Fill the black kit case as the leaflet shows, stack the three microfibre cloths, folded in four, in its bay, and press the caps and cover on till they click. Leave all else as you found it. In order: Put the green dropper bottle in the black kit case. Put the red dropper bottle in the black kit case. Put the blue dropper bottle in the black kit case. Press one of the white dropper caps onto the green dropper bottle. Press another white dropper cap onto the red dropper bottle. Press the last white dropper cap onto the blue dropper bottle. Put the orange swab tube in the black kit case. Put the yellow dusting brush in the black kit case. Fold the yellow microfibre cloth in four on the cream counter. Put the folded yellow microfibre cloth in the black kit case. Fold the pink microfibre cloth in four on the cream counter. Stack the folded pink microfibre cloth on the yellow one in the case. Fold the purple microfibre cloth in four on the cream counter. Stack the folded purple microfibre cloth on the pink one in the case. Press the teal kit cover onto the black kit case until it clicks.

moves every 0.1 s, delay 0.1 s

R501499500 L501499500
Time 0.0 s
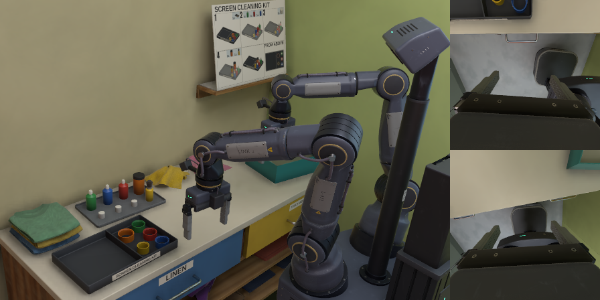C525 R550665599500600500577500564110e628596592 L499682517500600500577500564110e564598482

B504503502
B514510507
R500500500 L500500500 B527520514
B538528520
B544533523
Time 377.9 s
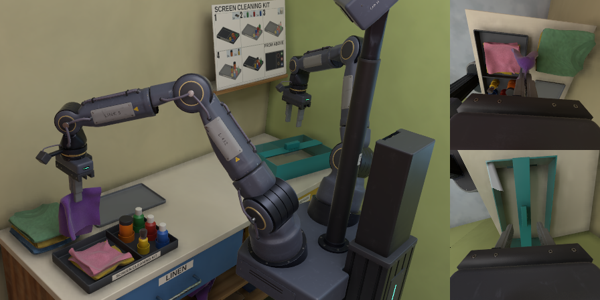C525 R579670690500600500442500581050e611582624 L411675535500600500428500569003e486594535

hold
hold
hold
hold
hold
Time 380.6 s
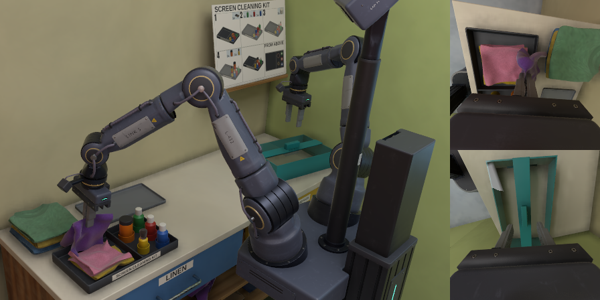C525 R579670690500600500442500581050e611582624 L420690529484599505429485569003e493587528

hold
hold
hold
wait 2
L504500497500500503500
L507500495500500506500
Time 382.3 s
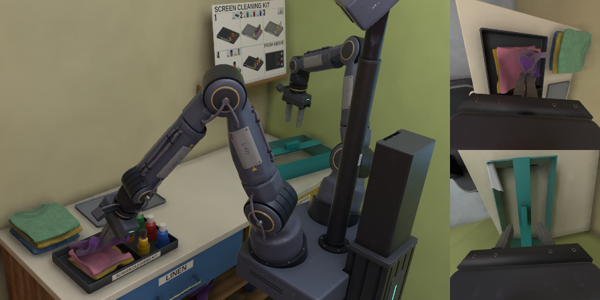C525 R579670690500600500442500581050e611582624 L432696518456586525442451566003e503582498

L506514487512501503500e487511482
L504514488512501502500e484512487
L503513490511501502500
L503510493508500500500
L503507494506500499500
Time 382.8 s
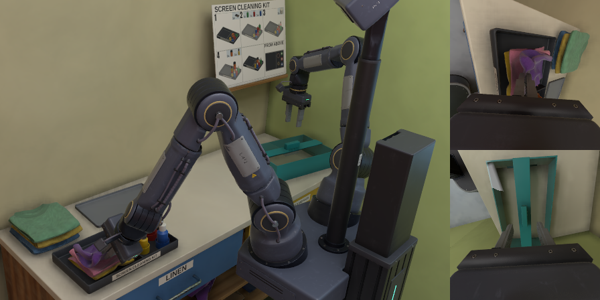C525 R579670690500600500442500581050e611582624 L435703513453578542445437555003e495588491

L502503496
hold
hold
L501499500
hold
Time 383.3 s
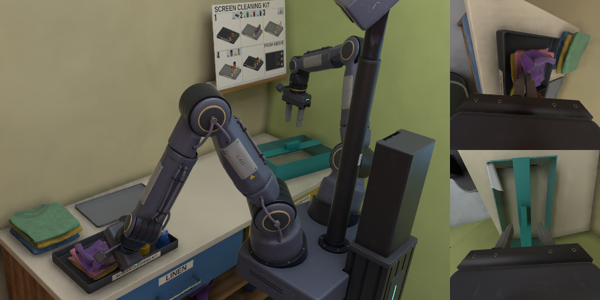C525 R579670690500600500442500581050e611582624 L435705512454577545445436553003e494589491

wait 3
L501500499500500500513
hold
L503499497
L505498495
L507497493
L509496492
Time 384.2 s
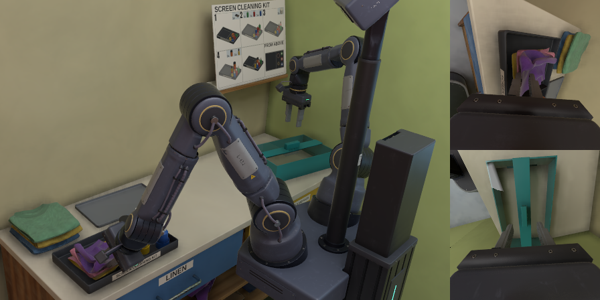C525 R579670690500600500442500581050e611582624 L436705511454577544445436553016e495588491

L510494491
L510492490500500500508
L507492492499500499500
L503492495497501497500
L500487495494502493500
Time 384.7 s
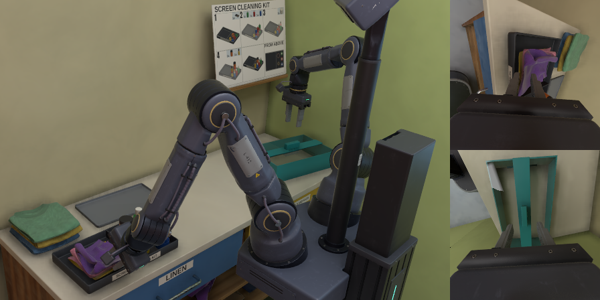C525 R579670690500600500442500581050e611582624 L440701506455578544444437554024e500585491

L498483494491503491500
L494480495489503490500
L491481498489503490500
L489481502489503489500
L490480506488503489500
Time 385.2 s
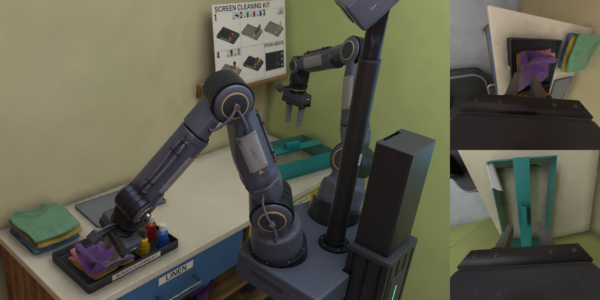C525 R579670690500600500442500581050e611582624 L437693505471590532439457566024e506581495

L491478514488503490500
L492476522488504491500
L492476527489504491500
L494477529490503492500
L497479529491503493500
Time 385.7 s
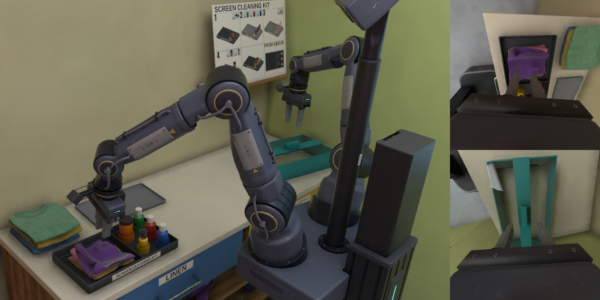C525 R579670690500600500442500581050e611582624 L432681515489598514438482576024e504581501

L500480531493503495500
L504482532494503495500
L507484532494503496500
L507489525496502497500
L505493516498501498500
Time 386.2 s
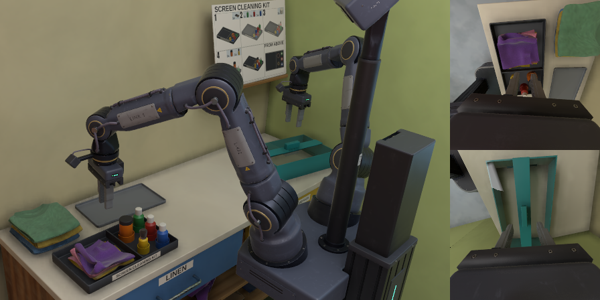C525 R579670690500600500442500581050e611582624 L433671532499600501441498581024e501581507

L502497507
L501499502
L501499499500500500500
L501499499
R501500499500500500486
R501502499
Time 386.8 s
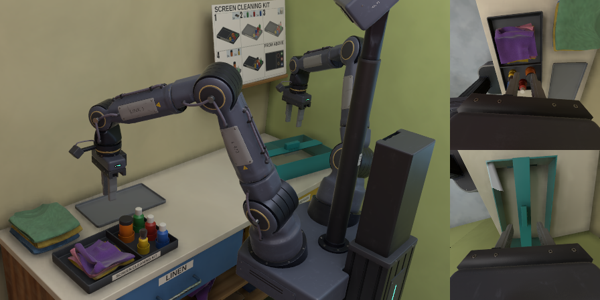C525 R579670690500600500442500581050e611582624 L433670535500600500442500581024e501582508

R501505499
R502509500
R502514500500501500500
R502520499
R502523499501502500500
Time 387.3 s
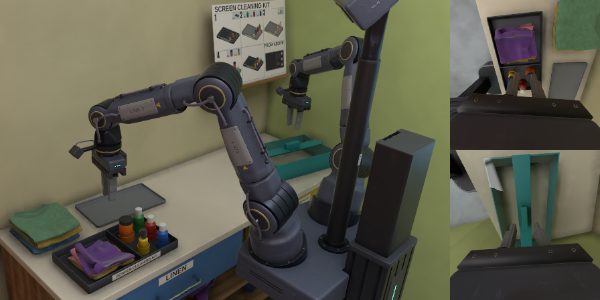C525 R580675690500600500443500582036e610583626 L433670535500600500442500581024e501582508

R503526499
R503526499500501500500
R502527499
R501525500500501500500
R501521499
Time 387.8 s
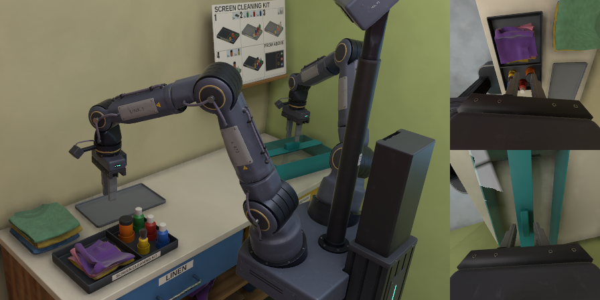C525 R581689690500600500444500583036e607587631 L433670535500600500442500581024e501582508

R500516499
R500510499
R501507499
hold
hold
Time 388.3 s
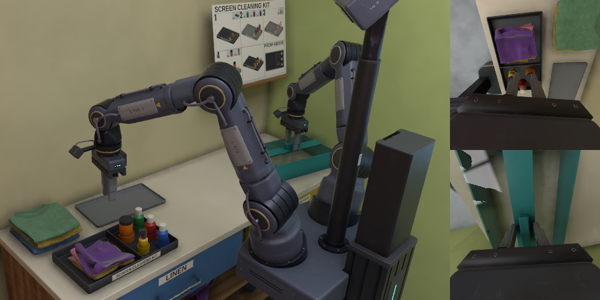C525 R581696690500600500445500583036e605588634 L433670534500600500442500581024e501582508

R501501500500500500488
hold
hold
hold
R501501499
hold
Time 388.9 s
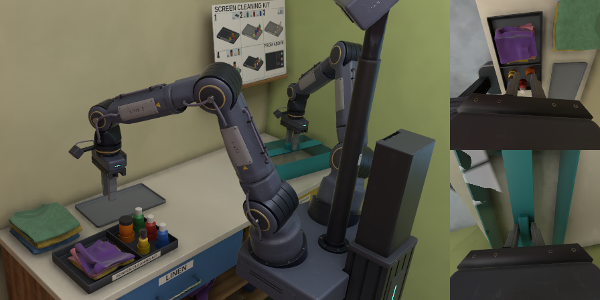C525 R580696690500600500445500583024e605588634 L433670535500600500442500581024e501582508

hold
R501501499500500500476
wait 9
R501499499
R501497499
R501494499
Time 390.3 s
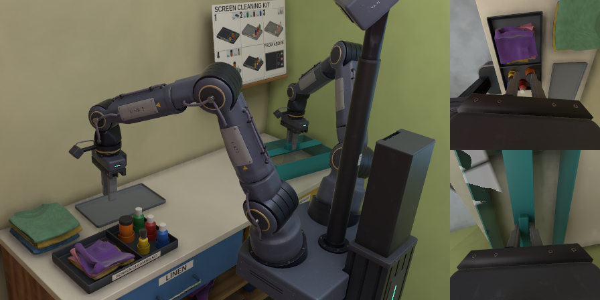C525 R581696690500600500445500583018e605588633 L433670535500600500442500581024e501582508

R501489500
R500487500
R500486499
R500480499
R499473498
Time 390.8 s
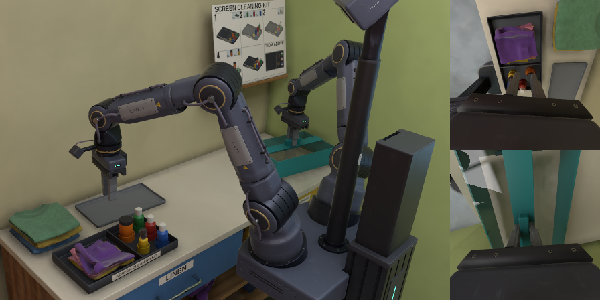C525 R581689690500600500445500583018e607586631 L433670535500600500442500581024e501582508

R496465495500499500500
R493461490
R485463481500498500500
R478469474
R475479470500498500500
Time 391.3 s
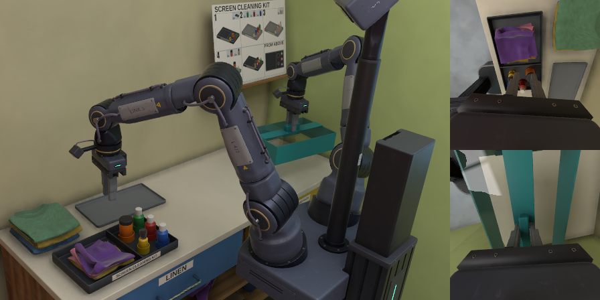C525 R574672683500600500443500582018e612581621 L433670535500600500442500581024e501582508

R474487469500497500500
R473492468500497501500
R471493466500498501500
R470495464500498500500
R470496464500497500500
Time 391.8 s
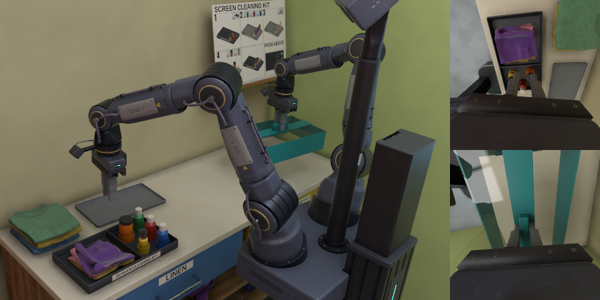C525 R560667665500600501440499580018e613579616 L433670534500600500442500581024e501582508

R469498464
R470498465499498500500
R471499466499497500500
R471499465
R471498465500498501500
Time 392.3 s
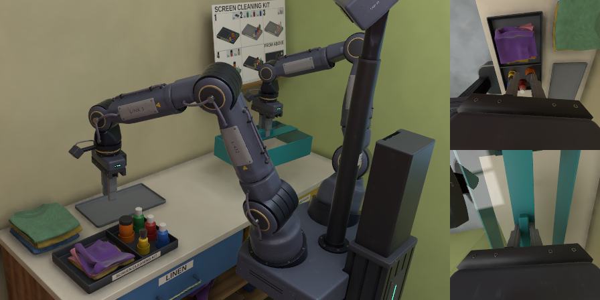C525 R544667647500600500437500577018e609578615 L433670535500600500442500581024e501582508

R471498466500498501500e482499496
R470499466500497500500
R471499467
R471498467500498500500
R471498467500498501500
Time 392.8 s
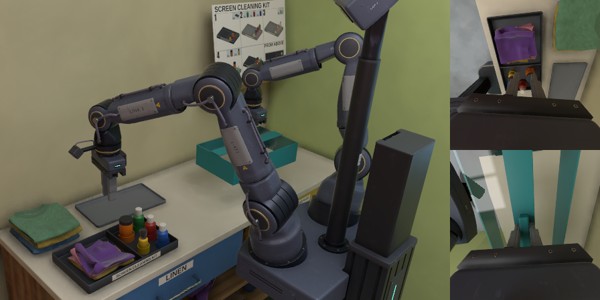C525 R528667629500600500434500575018e599578613 L433670534500600500442500581024e501582508

R471499466500497501500
R470499466
R471499467500498500500
R471498467500498500500
R471498466500498500500
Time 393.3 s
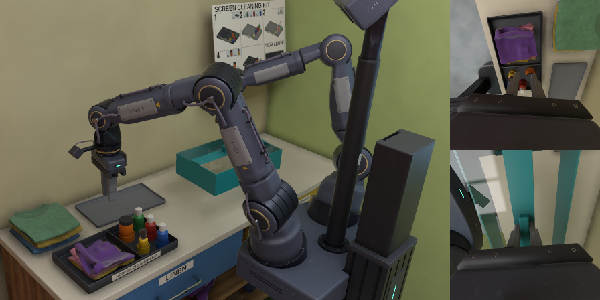C525 R512667611500600501431500572018e585580609 L433670534500600500442500581024e501582508

R471499467
R471499467499498501500
R471499468
R470498467500498501500
R470498467500498500500
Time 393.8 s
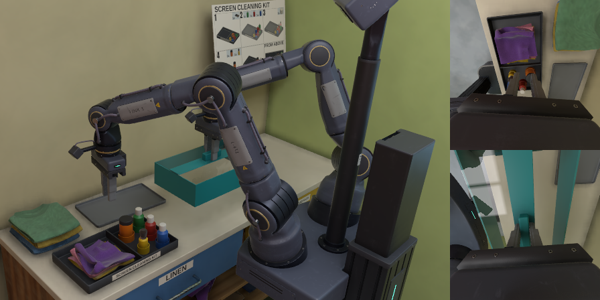C525 R496667593500600500429500570018e570584602 L433670534500600500442500581024e501582508

R476498473e476510483
R481499478500499501500
R488499486
R494499491
R498498496
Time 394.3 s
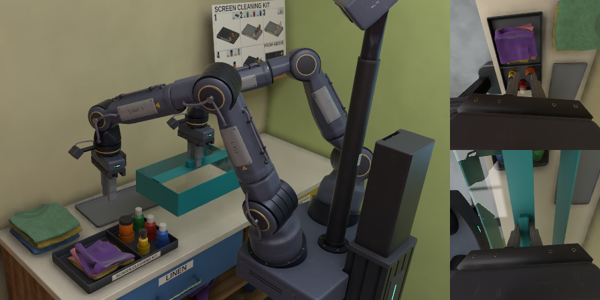C525 R487667583500600500428500569018e562588596 L433670534500600500442500581024e501582508

hold
hold
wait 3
R503499502
hold
R503498502
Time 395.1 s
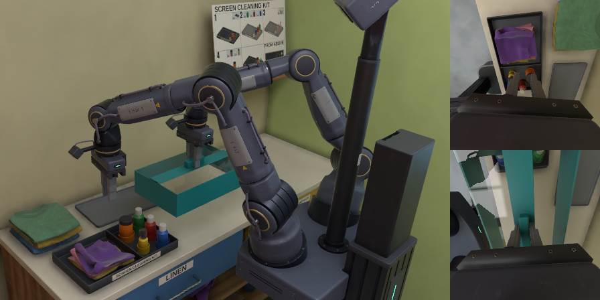C525 R487667583500600500428500569018e562588596 L433671534500600500442500581024e501582508

hold
hold
hold
B500504500
B500514500
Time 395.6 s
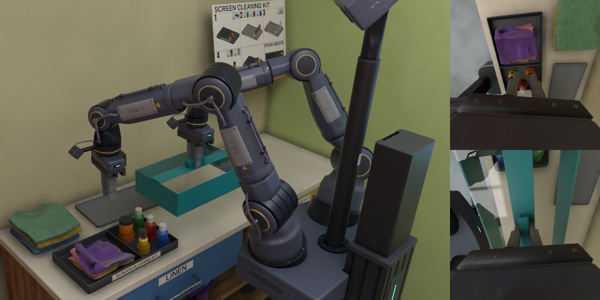C525 R487667583499600500428500569018e562588596 L433670534500600500442500581024e500582508

B500528500
B500542500
B500553500
B500560500
B500562500
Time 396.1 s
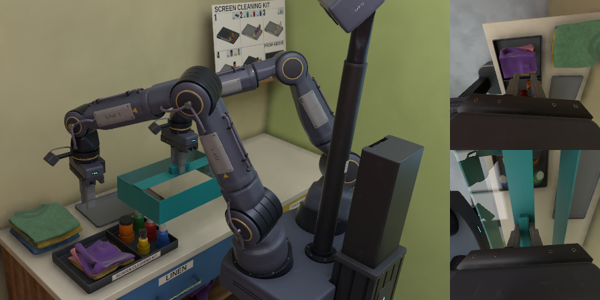C525 R471667566500600500428500569018e546588580 L417671518500600500442500581024e485582492

B500563500
B500560500
B500552500
B500542500
B500529500
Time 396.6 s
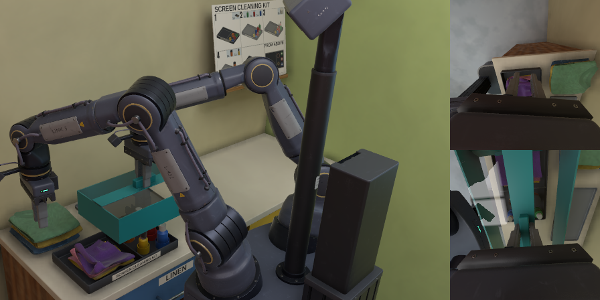C525 R451667546500600500428500569018e526588559 L396671497500600500442500581024e465581471

R503498502 B500515500
hold
hold
hold
hold
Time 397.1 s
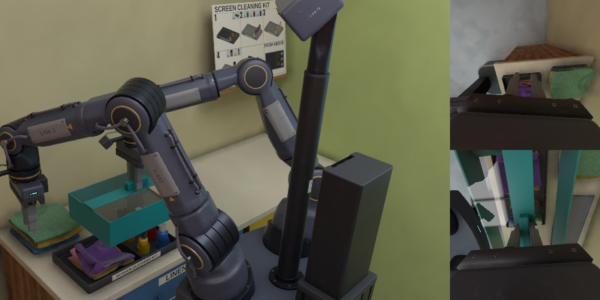C525 R449667544499600500428500569018e524588557 L395670495500600500442500581024e462581468

hold
hold
hold
R500498498
R498499496
R494500492
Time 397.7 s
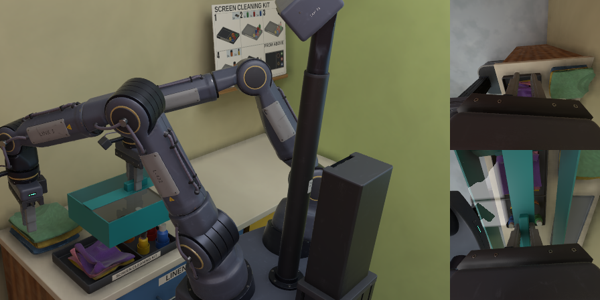C525 R448667543500600500428500569018e523588556 L394670495500600500442500581024e462582468

R491500489
R488502486
R487505485
R487509485
R489513486
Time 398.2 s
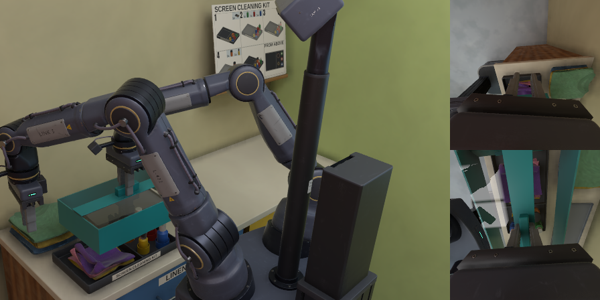C525 R442669536500600500428500569018e516593552 L394671495500600500442500581024e462582468

R491517489
R494520491
R496523494
R498522497
R500519499
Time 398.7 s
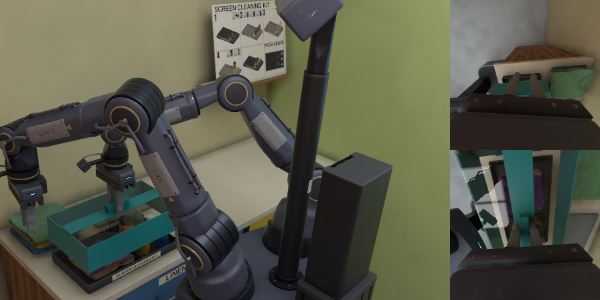C525 R437681531500600500428500569018e510598549 L394671495500600500442500581024e462582468

R502515500
R502509500
R501505500
R501501500
hold
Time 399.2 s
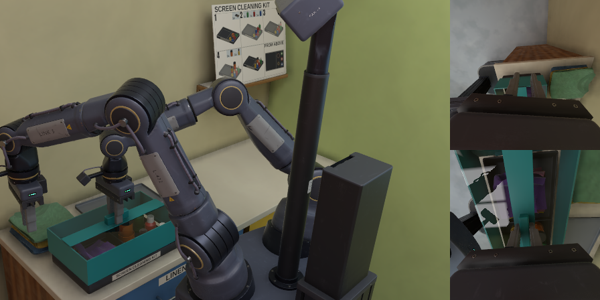C525 R437687531500600500428500569018e508600549 L394670495500600500442500581024e462581468

hold
R502499499500501500500
R501501499
R501502499
R501503500
